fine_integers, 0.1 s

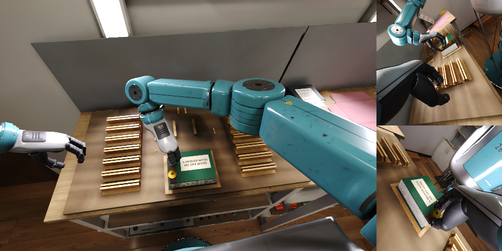R 404 -14 890, 0 0 -100, -96 -27 0, 27, tips 15 26 124, 24 67 126, 7 68 125. L 413 264 944, 0 0 -100, -26 96 0, 33, tips 15 -23 124, 24 -71 125, 7 -70 126. Base. Head -12 52. Camera 133 -15 1383, 60 -13 -79, -20 -98 0
40441,-1422,89021,25003,-18969,-32,2667,1508,2606,12428,2400,6747,12585,671,6799,12549,41280,26358,94384,4191,-31128,-56,3258,1515,-2282,12416,2354,-7076,12482,659,-7004,12553,0,0,0,-2063,9068

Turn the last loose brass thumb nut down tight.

40408,-1408,89013,24993,-18995,-36,2197,1508,2906,12428,2400,6248,12585,671,6399,12549,41253,26370,94411,4193,-31131,-54,3265,1476,-2230,12438,2350,-7065,12479,662,-6997,12557,0,11,1,-2081,9062
